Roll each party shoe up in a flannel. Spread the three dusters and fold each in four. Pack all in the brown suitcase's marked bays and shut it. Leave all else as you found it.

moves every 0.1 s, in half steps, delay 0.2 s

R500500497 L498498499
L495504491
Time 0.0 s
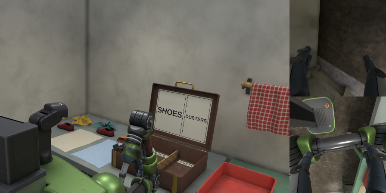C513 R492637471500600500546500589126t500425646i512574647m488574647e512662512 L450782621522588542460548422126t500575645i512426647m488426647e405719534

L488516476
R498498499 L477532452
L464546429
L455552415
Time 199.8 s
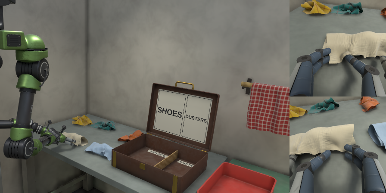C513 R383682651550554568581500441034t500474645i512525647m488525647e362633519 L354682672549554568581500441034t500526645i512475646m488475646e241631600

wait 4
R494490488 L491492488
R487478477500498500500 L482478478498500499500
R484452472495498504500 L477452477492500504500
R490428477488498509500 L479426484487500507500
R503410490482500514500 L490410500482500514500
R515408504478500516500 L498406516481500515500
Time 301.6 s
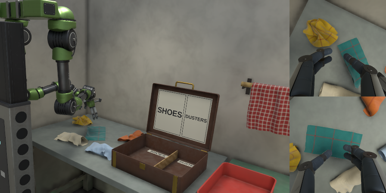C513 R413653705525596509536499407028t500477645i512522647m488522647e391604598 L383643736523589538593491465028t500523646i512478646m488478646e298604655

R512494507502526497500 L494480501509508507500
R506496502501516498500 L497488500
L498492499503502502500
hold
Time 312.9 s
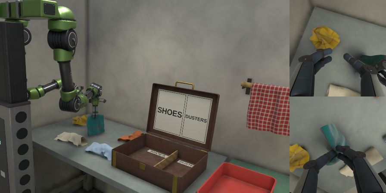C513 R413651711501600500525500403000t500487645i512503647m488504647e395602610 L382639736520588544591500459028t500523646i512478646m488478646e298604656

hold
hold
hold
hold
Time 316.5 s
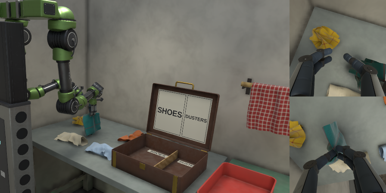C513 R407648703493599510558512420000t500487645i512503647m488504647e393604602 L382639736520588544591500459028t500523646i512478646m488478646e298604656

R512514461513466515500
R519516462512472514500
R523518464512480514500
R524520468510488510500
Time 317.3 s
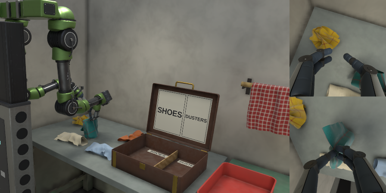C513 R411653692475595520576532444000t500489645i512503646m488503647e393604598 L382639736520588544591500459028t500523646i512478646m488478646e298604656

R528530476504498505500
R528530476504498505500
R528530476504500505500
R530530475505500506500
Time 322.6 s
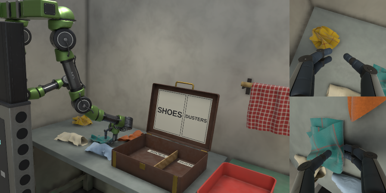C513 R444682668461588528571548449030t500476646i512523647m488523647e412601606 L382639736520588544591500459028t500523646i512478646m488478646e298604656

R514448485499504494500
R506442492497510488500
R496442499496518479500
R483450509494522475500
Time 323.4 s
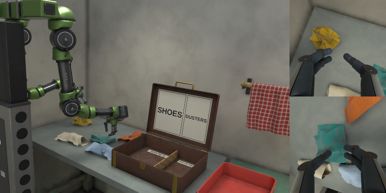C513 R445667668481594528570533437030t500476646i512523647m488523647e397604598 L382639736520588544591500459028t500523646i512478646m488478646e298604656

R471470518495526471500
R471470518495526471500
R471472518495526471500
R471472518493526469500
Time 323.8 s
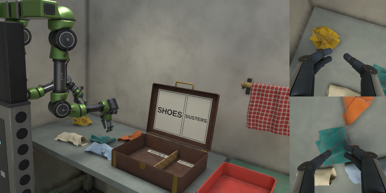C513 R441662671503597525564518425030t500476646i512523647m488523647e385604590 L382639736520588544591500459028t500523646i512478646m488478646e298604656

R472472516495526471500
R476476514497522475500
R483480512499516482500
hold
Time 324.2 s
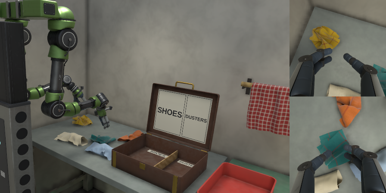C513 R436657674523595519553504415030t500476646i512523647m488523647e380602581 L382639736520588544591500459028t500523646i512478646m488478646e298604656

hold
R498498499
hold
hold
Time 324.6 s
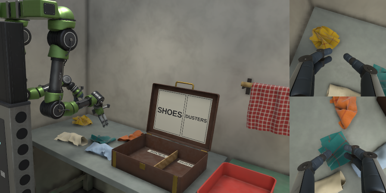C513 R435655675530594517549500413030t500476646i512523647m488523647e380602578 L382639736520588544591500459028t500523646i512478646m488478646e298604656

hold
R505498494 L503502490499506502500t500502500i500498500m500498500
R514496488501496498500 L510506480498514503500t500510500i500490500m500490500
R529496479501494496500 L517510468495524506500
R538494474501492496500 L525514458493532509500
R544494469501492496500 L527516452491536511500
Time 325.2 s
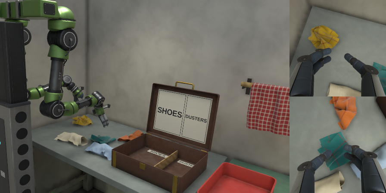C513 R437655674530594518550501413030t500476646i512523647m488523647e380602578 L383640735521588542589501455038t500528646i512473646m488474646e299604656

R546492470502492497500 L528516451491538511500
R546492470504492495500 L528516451491538511500
R544492469504492495500 L528516451491540511500
R546492467502492494500 L528518451491540511500
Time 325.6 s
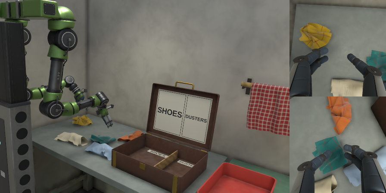C513 R444654669531593520554500416030t500476646i512523647m488523647e378602580 L388642727523591534577504437048t500533646i512468646m488468646e301604659

R547494468501492496500 L529518452493540509500
R547494468501492496500 L529516452493538509500
R546494470502492497500 L529516452491538511500
R544492469502492497500 L529516452491538511500
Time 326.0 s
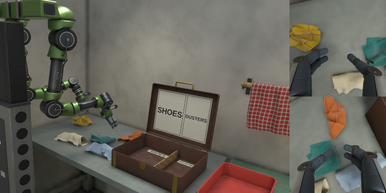C513 R453653664533592523558500419030t500476646i512523647m488523647e377602583 L394646718524594524560505420048t500533646i512468646m488468646e305604662

R543492470501492496500 L528518451491538511500
R538494474501494496500 L529518449491538511500
R529496479501496496500 L529516449491538511500
R517496488 L529518452491538511500
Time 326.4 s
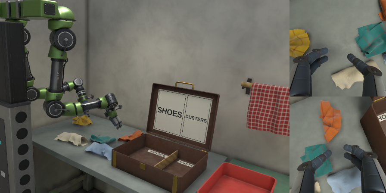C513 R461652659533591526562500422030t500476646i512523647m488523647e378603587 L399649710522597514540505408048t500533646i512468646m488468646e310603666

L529518452493538509500
R500498497500500500500 L529520452494538511500
L528522451495540509500
L528526451497540510500
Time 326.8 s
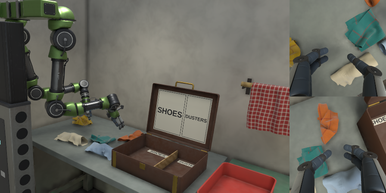C513 R464651657534590527563500422030t500476646i512523647m488523647e380603588 L404653701517598505518502402048t500533646i512468646m488468646e317602669

L529528452498540509500
R498498499 L529530452500540510500
L527532452501540508500
L527532452501540508500
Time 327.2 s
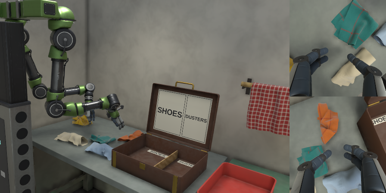C513 R464651657534590527563500422030t500476646i512523647m488523647e379603588 L410657693512599500494501400048t500533646i512468646m488468646e326600671

L527532452502540507500
L528532454502540507500
L528534454502538507500
L529536452504538508500
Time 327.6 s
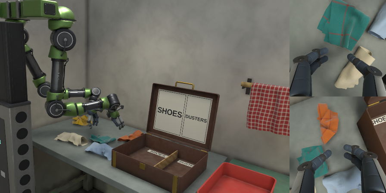C513 R464651657534590527563500422030t500476646i512523647m488523647e379603588 L414663685507600499470501405048t500533646i512468646m488468646e335597672

L527542452502538507500
L523556460502532507500
L516570469501524506500
L509568482500514503500
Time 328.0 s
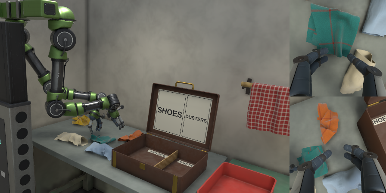C513 R464651657534590527563500422030t500476646i512523647m488523647e379603588 L420670677502600500449501414048t500533646i512468646m488468646e346592671

L501556488
L498534496
hold
hold
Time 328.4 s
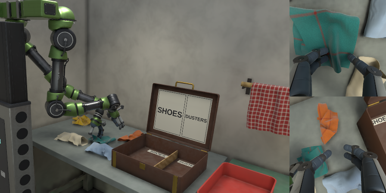C513 R464651657534590527563500422030t500476646i512523647m488523647e379603588 L422682673500600500441500419048t500533646i512468646m488468646e358584671

hold
hold
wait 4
L501502506
L504504511
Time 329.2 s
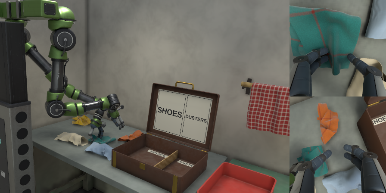C513 R464651657534590527563500422030t500476646i512523647m488523647e379603588 L422683673500600500442500419048t500533646i512468646m488468646e360582672

L504504511
hold
hold
hold
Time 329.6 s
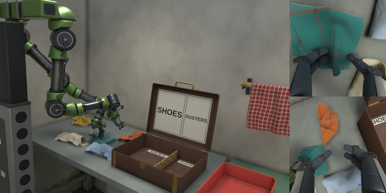C513 R464651657534590527563500422030t500476646i512523647m488523647e379603588 L423684675500600500442500419048t500533646i512468646m488468646e363579673

hold
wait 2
L497500500
hold
L497502500
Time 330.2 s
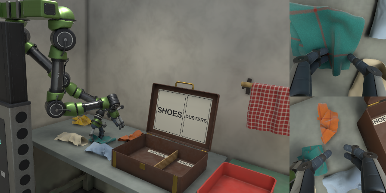C513 R464651657534590527563500422030t500476646i512523647m488523647e379603588 L423684675500600500442500419048t500533646i512468646m488468646e364578673

hold
L496502499
hold
Lm500499501
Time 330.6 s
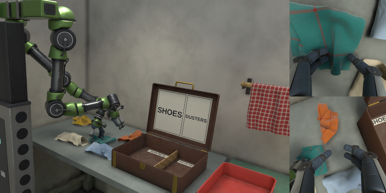C513 R464651657534590527563500422030t500476646i512523647m488523647e379603588 L423684675500600500442500419048t500533646i512468646m488469646e365577674

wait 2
Lm500498501
L497500500t500508500i500490501m500489501
L499500502t500516500i500479500m500478500
L499498504t500516500i500476500m500474500
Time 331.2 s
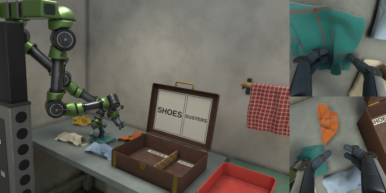C513 R464651657534590527563500422030t500476646i512523647m488523647e379603588 L423684675500600500442500419048t500533646i512468646m488469647e366577674

Li500479498m500477498
L496498505i500486498m500484498
L496496502500502500500i500499499
L496496502i500506501m500497499
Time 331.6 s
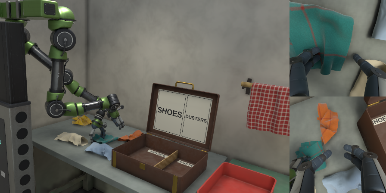C513 R464651657534590527563500422030t500476646i512523647m488523647e379603588 L423684675500600500442500419088t500549646i512445646m488445646e369573674

Li500509501m500503500
Lm500510501
Lm500510502
Lm500508501
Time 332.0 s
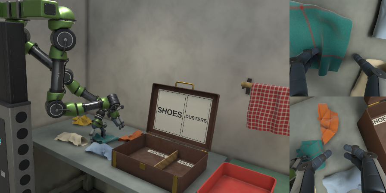C513 R464651657534590527563500422030t500476646i512523647m488523647e379603588 L423684676500600500441500419088t500550646i512448646m488441645e369573675

Lm500505501
Lm500504500e508490503
Lm500504500
hold
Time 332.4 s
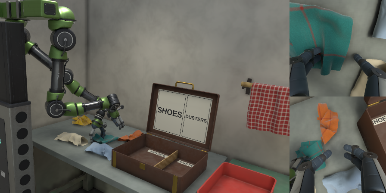C513 R464651657534590527563500422030t500476646i512523647m488523647e379603588 L423684676500600500441500419083t500550646i512451646m488449646e369573675

hold
Lm500502501
Lt500499500i500502501m500504501
L500494500498498499500t500491500i500511500m500511500e474526498
L497482500496496495500t500489500i500512500m500512500e436568491
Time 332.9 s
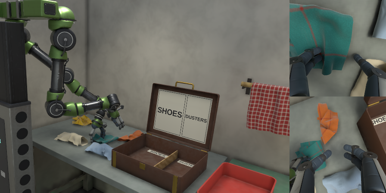C513 R464651657534590527563500422030t500476646i512523647m488523647e379603588 L423684676500600500441500419082t500550646i512451646m488451646e370572675

L492466504492496491500t500489500i500511500m500511500e401592487
L485450506490494487500t500488500i500511500m500510500
L481448518485494481500t500497500i500503500m500503500
L479456534482496474500t500499500
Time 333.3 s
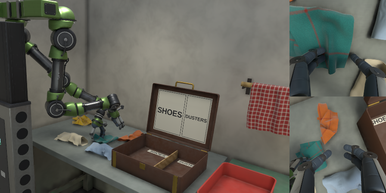C513 R464651657534590527563500422030t500476646i512523647m488523647e379603588 L424682676502600498442500418062t500540646i512461647m488462647e361581674

L478472548480498470500t500498500i500501500m500502500
L479488557480498470500t500492498i500506499m500506499
L484512551482500474500t500496500i500504500m500503500
L489534537487500480500t500495499i500504499m500504499
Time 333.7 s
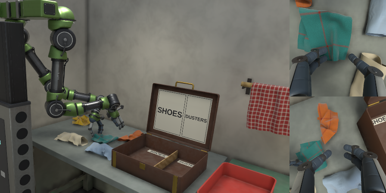C513 R464651657534590527563500422030t500476646i512523647m488523647e379603588 L421675681516598489444500417054t500536646i512465647m488466647e345592674

L495544519t500501500i500500501m500499500
L499540507t500501500
L500526500
hold
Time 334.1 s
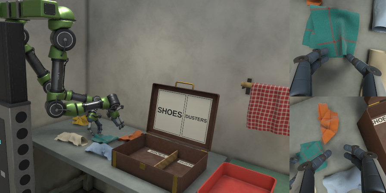C513 R464651657534590527563500422030t500476646i512523647m488523647e379603588 L419679688528594481444500417044t500530645i512470646m488470646e342592678

hold
L498498499i500500499
hold
Lt500499500i500503499m500501500
L499498494i500502500
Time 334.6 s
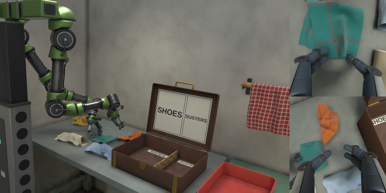C513 R464651657534590527563500422030t500476646i512523647m488523647e379603588 L419682688528594481444500417046t500532645i512469647m488469646e344591679

L500500490t500494499i500505499m500505499
L502500484t500497500i500503500m500504500
L503500482t500496500i500503500m500503500
L501500486t500492498i500506499m500506499
Lt500489497i500509498m500508498
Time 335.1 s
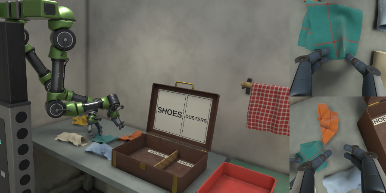C513 R464651657534590527563500422030t500476646i512523647m488523647e379603588 L420682687528594481444500417039t500528645i512473646m488472646e344591679

Lt500491498i500507499m500507499
Lt500497500m500503500
Lt500501501i500501501
Lt500502502m500500501
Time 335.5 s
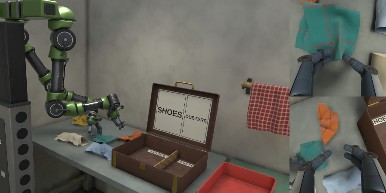C513 R464651657534590527563500422030t500476646i512523647m488523647e379603588 L420682685528594481444500417023t500519643i512480645m488479645e344591678

Lt500497500i500503500m500503500
Lt500492498i500507499m500507499
Lt500490497i500508498m500508498
Lt500492497i500507498m500508498
Lt500494499i500506499m500506499
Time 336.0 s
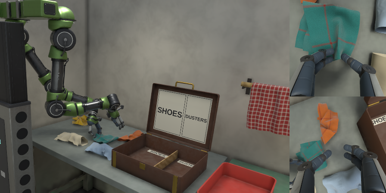C513 R464651657534590527563500422030t500476646i512523647m488523647e379603588 L420682685528594481444500417015t500515643i512484645m488483645e344591678

Lt500496499m500505499
Lt500496500i500504500
Lt500496499i500504499m500504499
Li500504499
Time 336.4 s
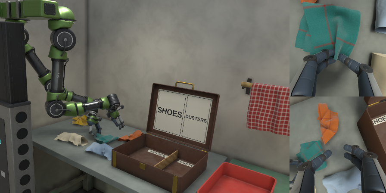C513 R464651657534590527563500422030t500476646i512523647m488523647e379603588 L420683685528594481444500417002t500508641i512490644m488489644e344591678

Lt500496499i500505499m500505500
Lt500496499
Lm500505499
Lt500494498i500506498m500505498
Rt500499500i500501500m500502500 L498498499m500505498
Rt500493500i500507500m500507500 L499490502500498500500
L498476506500496500500m500506498
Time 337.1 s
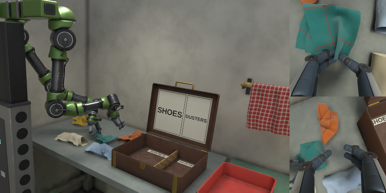C513 R464651657534590527563500422030t500476646i512523647m488523647e379603588 L420682685528594481444500417000t500508642i512491645m488490645e344591678

L496456512500490500500t500494498
L492438517500486500500
L491426521500484500500
L493420522500482500500t500493498i500507498
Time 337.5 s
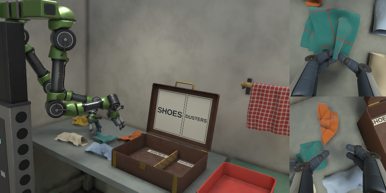C513 R464651657534590527563500422043t500469646i512530647m488529647e379603588 L420678686529594482447500415000t500508643i512491645m488491645e341593677

L493420522498482499500m500506498
L494420524498482499500t500493497
R498498503501498498500 L495422526498482499500t500493497i500508497m500507498
R494494508505494496500 L497422530500480497500i500509497
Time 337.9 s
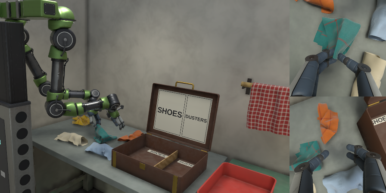C513 R464651657534590527563500422044t500469646i512530647m488530647e379603588 L419664690531594485457500410000t500507643i512490646m488491645e335596676

R491492515508488493500 L497426536501478496500
R486488522513484490500 L498430542501476493500t500492497
R485486526514482488500 L500432546499476492500m500508497
R484484528515480487500 L502434550497476490500
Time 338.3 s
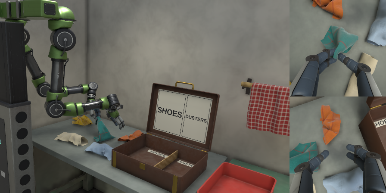C513 R463650659535588531566500425044t500469646i512530647m488530647e379603588 L419651696534593489468500405000t500508643i512491646m488491646e331597676

R484484528515480487500 L502436550497474490500i500509496
R484486528515480487500 L504436551499474489500t500491496
R484486528515480487500 L503436548500474490500
R484486528515480487500 L503436548500474490500
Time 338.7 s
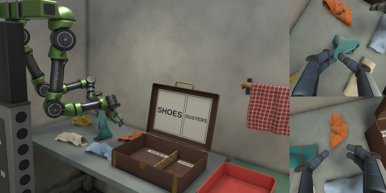C513 R461648664537582543575501434044t500469646i512530647m488530647e378603587 L420640705541591493483500401000t500507644i512491646m488491646e329598677

R482484529517480488500 L503436548500474490500
R481484528516480489500 L502434550499474489500
R480486530516480489500 L502434550499474489500
R477486530517480491500 L504436551500474490500
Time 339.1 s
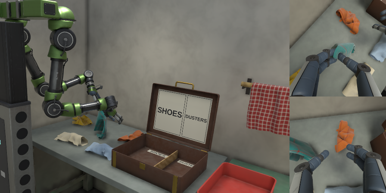C513 R458645670537575555582501443044t500469646i512530647m488530647e377603586 L421629713546589500498501400000t500507643i512491646m488491646e328597679

R473486532519480492500 L506436548501476488500
R470484532519480492500 L508436549501476488500
R467484533519480492500 L510436546503476487500
R464484533521480493500 L513434545504476485500
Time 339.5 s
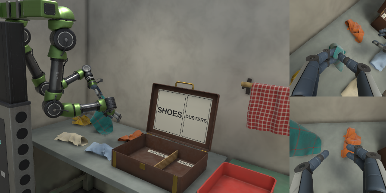C513 R454643676534567567588502453044t500469646i512530647m488530647e377603586 L422618722552585507513500401000t500507643i512491646m488491646e328597682

R464486533521480493500 L513436545505478484500
R463486535521480493500 L515436547505478484500
R463484535519480495500 L516436545507478485500
R463484535519482495500 L516434545507478485500i500508497
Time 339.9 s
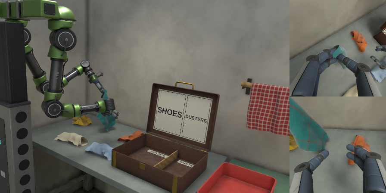C513 R448640682528557577593502465044t500469646i512530647m488530647e377602585 L425607731557581517527500404000t500505643i512492646m488495644e329596685

R463484535519482495500 L516434545507478485500
R463484535521480493500 L515436547505478484500
R463484535522480494500 L514444541504480485500
R463484535522480494500 L511454531504484488500
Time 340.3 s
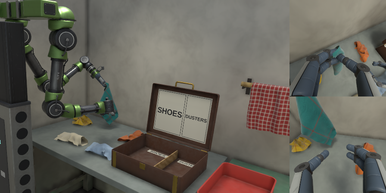C513 R442638688521547586597503475044t500469646i512530647m488530647e378603585 L428595739561575527540501408000t500505643i512492646m488496644e331594687

R463486535519480495500 L505470519503490492500
R463486535519480495500
R470486530516482495500 L499494502501498498500
R474488523515486497500
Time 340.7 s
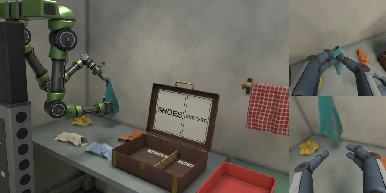C513 R435635695511535593599502488044t500469646i512530647m488530647e380603586 L430588745563570534548500412000t500505643i512492646m488496644e333593690

R482492514510492497500
hold
hold
hold
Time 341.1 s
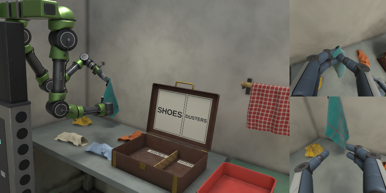C513 R431633699505527596600500495044t500469646i512530647m488530647e383603587 L430588745563570534548500412000t500505643i512492646m488496644e333593690

hold
hold
hold
hold
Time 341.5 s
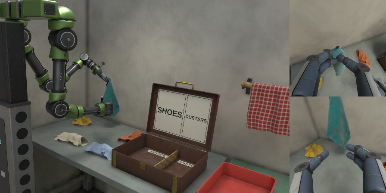C513 R431633699505527596600500495044t500469646i512530647m488530647e383603587 L430588745563570534548500412000t500505643i512492646m488496644e333593690

hold
hold
hold
hold
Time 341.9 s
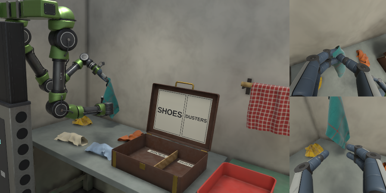C513 R431633699505527596600500495044t500469646i512530647m488530647e383603587 L430588745563570534548500412000t500505643i512492646m488496644e333593690

hold
hold
hold
hold
